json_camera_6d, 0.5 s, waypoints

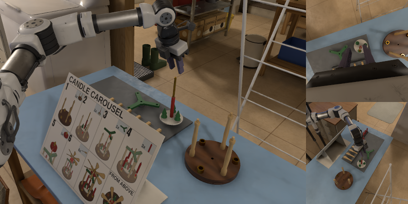R 84 -123 971, 24 64 73, 65 45 -61, 34. Base. Camera 685, 5 -83 -56
{"arm": {"position": [0.084, -0.123, 0.971], "rotation": [0.719, -0.621, 0.313, 0.654, 0.451, -0.607], "gripper": 0.034}, "base": [0.000, 0.000, 0.000]}

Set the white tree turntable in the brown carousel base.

{"arm": {"position": [0.084, -0.076, 0.997], "rotation": [0.719, -0.621, 0.313, 0.654, 0.451, -0.607], "gripper": 0.034}, "base": [0.000, 0.000, 0.000]}
